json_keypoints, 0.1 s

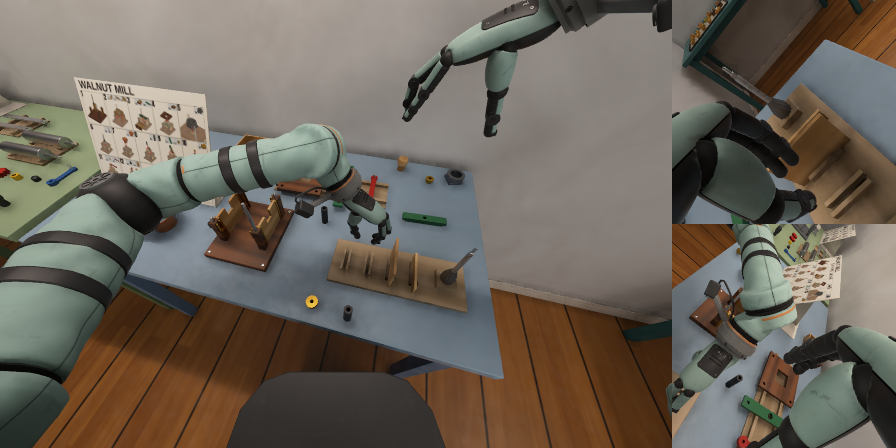R 440 -142 371, 1 -1 -100, 41 91 0, 81, tips 13 -10 103, 18 89 104, 3 90 105. L 422 -62 135, -1 -1 -100, 27 96 -1, 22, tips 13 -22 105, 18 -57 105, 3 -57 105. Base. Head 0 43. Camera 165 -1 518, 60 0 -80, 0 -100 0
{"right": {"points": [438.4, -141.5, 491.3, 418.9, -188.1, 371.4, 460.6, -96.5, 371.2], "thumb": [12.7, -10.4, 103.3], "index": [17.8, 89.1, 104.2], "middle": [3.5, 89.7, 105.2]}, "left": {"points": [423.1, -61.5, 254.7, 427.7, -42.0, 134.5, 416.2, -82.7, 134.9], "thumb": [12.6, -22.0, 104.7], "index": [17.8, -56.9, 105.1], "middle": [3.2, -56.9, 105.3]}, "base": [0.0, 0.0, 0.000], "head": [0.000, 0.749]}

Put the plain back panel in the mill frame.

{"right": {"points": [438.1, -142.0, 491.3, 418.7, -188.6, 371.4, 460.4, -97.0, 371.3], "thumb": [12.6, -10.3, 103.3], "index": [17.8, 89.0, 104.3], "middle": [3.4, 89.6, 105.3]}, "left": {"points": [403.3, -106.6, 253.2, 408.3, -86.9, 133.1, 397.9, -127.7, 133.4], "thumb": [12.8, -21.9, 104.7], "index": [17.8, -56.5, 105.9], "middle": [3.3, -56.9, 105.3]}, "base": [-0.1, -0.1, 0.000]}
